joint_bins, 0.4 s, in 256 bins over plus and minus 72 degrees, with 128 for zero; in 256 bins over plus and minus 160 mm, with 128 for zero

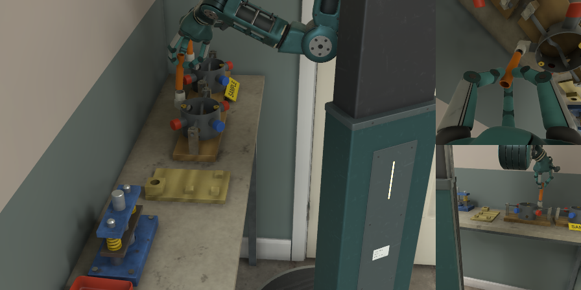R joints -56 0 116 -44 -77 -103, 380 290 203, 33 33 -88, -92 33 -22, 15, tips 0 -15 151, 14 8 151, -13 8 151. Torso joints 835. Base. Camera -1032 758 812, 80 -32 -51, -39 -92 -3

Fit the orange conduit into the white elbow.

128 128 126 128 129 129 25 128 128 128 128 128 128 128 128 128 128 128 128 128
